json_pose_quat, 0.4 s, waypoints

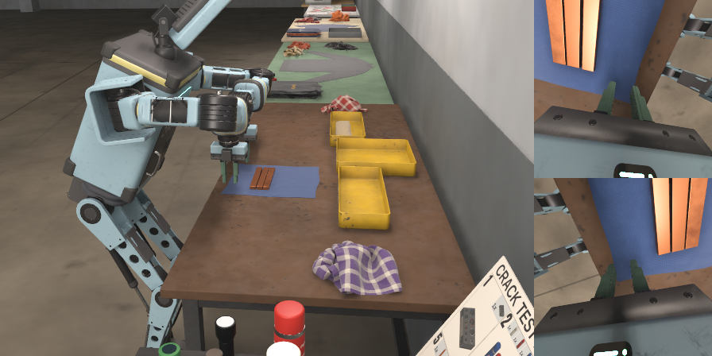R 324 -101 36, -1 1 -100, 100 -3 -1, 26. L 331 91 38, 1 0 -100, -100 -2 -1, 27. Base. Camera 661 -1750 701, -12 92 -37, 99 12 -1
{"right": {"position": [0.324, -0.101, 0.036], "rotation": [0.005, -0.716, -0.698, 0.001], "gripper": 0.026}, "left": {"position": [0.331, 0.091, 0.038], "rotation": [0.003, -0.715, 0.699, -0.003], "gripper": 0.027}, "base": [0.000, 0.000, 0.000]}

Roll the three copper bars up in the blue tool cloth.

{"right": {"position": [0.325, -0.101, 0.015], "rotation": [0.001, -0.716, -0.698, 0.003]}, "left": {"position": [0.326, 0.092, 0.014], "rotation": [0.003, -0.718, 0.696, -0.003]}}
